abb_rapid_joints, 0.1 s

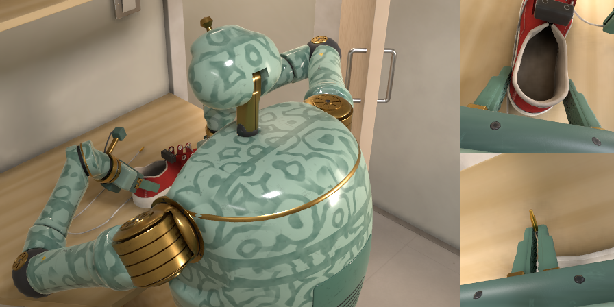R joints 98 59 -103 136 -125 95 -123, 337 -217 45, -3 4 -100, 16 99 3, 5. L joints 62 18 -62 94 -120 75 -55, 464 -82 59, -5 -74 -67, -100 7 -1, 63. Torso joints 327. Base. Camera -557 746 1041, 55 -61 -57, -75 -66 -1
T_ROB_R: MoveAbsJ [98.3,59.1,-103.3,135.6,-125.2,94.7,-122.6], vmax, fine, tool0;
T_ROB_R: g_MoveTo 4.7;
T_ROB_L: MoveAbsJ [61.6,17.8,-61.8,93.6,-119.9,75.2,-55.1], vmax, fine, tool0;
T_ROB_L: g_MoveTo 63.5;
Set_torso [327.4];
Set_base [0.0,0.0,0.0];

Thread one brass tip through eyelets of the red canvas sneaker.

T_ROB_R: MoveAbsJ [102.7,63.0,-97.4,136.0,-112.6,96.7,-117.9], vmax, fine, tool0;
T_ROB_R: g_MoveTo 0.3;
T_ROB_L: MoveAbsJ [61.4,17.8,-61.8,93.6,-120.0,75.0,-55.0], vmax, fine, tool0;
T_ROB_L: g_MoveTo 53.6;
Set_base [0.0,-0.1,0.0];
